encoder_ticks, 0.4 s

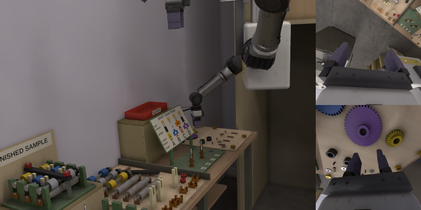R joints 15 69 -53 87 68 -55 2, 358 -526 76, 0 1 -100, 26 -97 -1, 42. L joints 12 125 12 104 130 -103 19, 327 461 729, 0 0 -100, 0 -100 0, 94. Torso joints 499. Base. Camera 173 1678 756, 18 -95 -23, -98 -17 -7
2223,2835,1451,3043,2818,1418,2067,42,2188,3468,2180,3231,3532,876,2259,94,499,0,0,2048

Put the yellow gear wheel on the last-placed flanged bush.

2271,2779,1470,2828,2898,1415,1863,42,2189,3468,2180,3231,3531,876,2259,94,499,0,0,2048
